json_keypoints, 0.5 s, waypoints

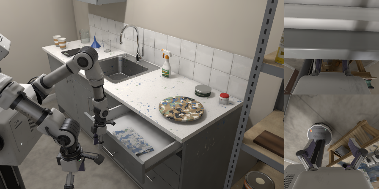R 470 -286 1059, 0 0 -100, 0 -100 0, 96. L 393 196 810, -15 -15 -98, 70 -71 0, 39. Camera 754 -840 1727, -8 87 -48, 100 9 -1
{"right": {"points": [470.2, -285.8, 1178.6, 470.0, -227.5, 1058.8, 469.9, -343.5, 1058.5]}, "left": {"points": [411.4, 213.2, 927.4, 413.8, 174.7, 810.1, 372.5, 216.4, 810.2]}}

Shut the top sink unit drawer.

{"right": {"points": [471.2, -284.5, 1178.5, 470.9, -226.5, 1058.5, 470.8, -342.5, 1058.5]}, "left": {"points": [477.3, 277.1, 924.7, 490.8, 249.0, 805.1, 449.2, 290.8, 805.1]}}
